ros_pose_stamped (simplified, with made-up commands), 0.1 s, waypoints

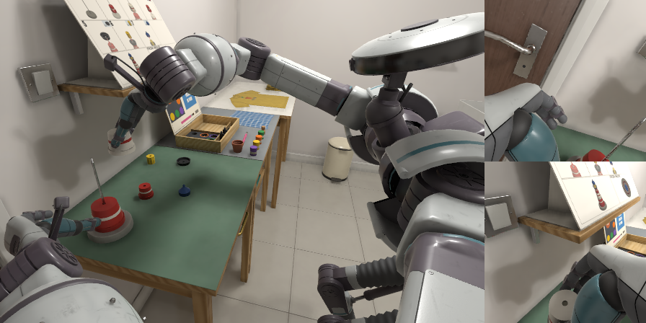R 800 95 1083, 51 24 -83, 43 -90 1, 46, tips 22 23 153, 30 88 155, 6 90 155. L 828 281 946, 16 -85 -50, -98 -18 -2, 92, tips 21 -2 153, 30 -114 155, 6 -114 154. Base. Camera 358 620 1359, 19 -85 -49, -97 -23 3
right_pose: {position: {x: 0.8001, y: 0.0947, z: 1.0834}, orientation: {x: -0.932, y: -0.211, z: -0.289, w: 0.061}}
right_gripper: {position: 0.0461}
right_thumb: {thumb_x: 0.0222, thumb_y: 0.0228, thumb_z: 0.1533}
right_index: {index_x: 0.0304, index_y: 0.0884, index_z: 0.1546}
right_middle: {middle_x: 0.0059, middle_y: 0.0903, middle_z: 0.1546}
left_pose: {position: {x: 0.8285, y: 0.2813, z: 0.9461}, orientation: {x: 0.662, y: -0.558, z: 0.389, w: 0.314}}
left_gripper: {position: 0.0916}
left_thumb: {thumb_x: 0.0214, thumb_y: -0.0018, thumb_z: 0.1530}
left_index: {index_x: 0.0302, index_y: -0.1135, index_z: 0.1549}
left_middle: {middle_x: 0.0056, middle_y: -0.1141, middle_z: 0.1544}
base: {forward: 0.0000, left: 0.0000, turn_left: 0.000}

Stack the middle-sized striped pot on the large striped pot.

right_pose: {position: {x: 0.8408, y: 0.1421, z: 1.0990}, orientation: {x: -0.926, y: -0.234, z: -0.289, w: 0.072}}
right_gripper: {position: 0.0316}
right_thumb: {thumb_x: 0.0247, thumb_y: 0.0514, thumb_z: 0.1464}
right_index: {index_x: 0.0298, index_y: 0.0707, index_z: 0.1504}
right_middle: {middle_x: 0.0063, middle_y: 0.0796, middle_z: 0.1516}
left_pose: {position: {x: 0.8295, y: 0.2810, z: 0.9456}, orientation: {x: 0.663, y: -0.558, z: 0.389, w: 0.313}}
left_gripper: {position: 0.0911}
left_thumb: {thumb_x: 0.0215, thumb_y: -0.0027, thumb_z: 0.1530}
left_index: {index_x: 0.0301, index_y: -0.1128, index_z: 0.1549}
left_middle: {middle_x: 0.0056, middle_y: -0.1133, middle_z: 0.1543}
base: {forward: 0.0001, left: 0.0000, turn_left: 0.000}
